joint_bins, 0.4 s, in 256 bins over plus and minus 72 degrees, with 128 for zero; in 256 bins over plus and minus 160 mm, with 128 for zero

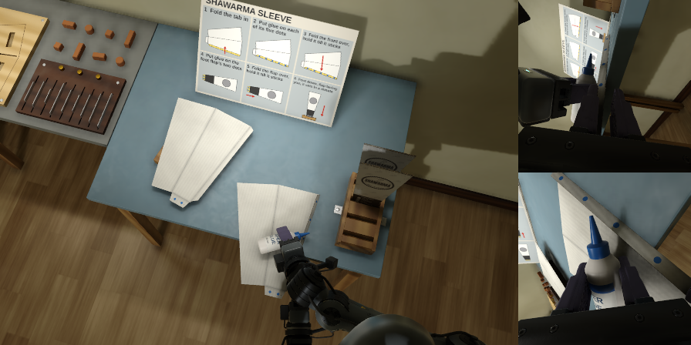R joints 24 21 -73 95 22 -58 -48, 496 10 810, 70 17 -69, -67 -16 -72, 39. L joints -10 -6 -52 63 56 26 105, 405 -21 781, 100 -3 1, 1 0 -100, 20. Torso joints 457. Base. Camera 206 81 2091, 35 -1 -94, -3 -100 0

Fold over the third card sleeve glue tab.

128 128 128 128 128 128 128 3 129 125 128 125 132 127 130 54 128 128 128 128
